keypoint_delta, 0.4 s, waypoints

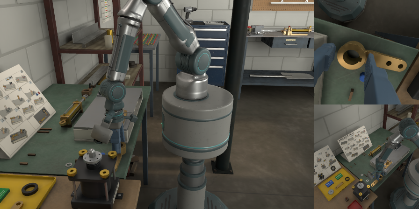R -159 590 873, 0 100 -4, -8 -4 -100, 64. Base. Camera 1441, 0 41 91, 100 0 0

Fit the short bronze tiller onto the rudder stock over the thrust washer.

R500504500497498461503501541 B500500500
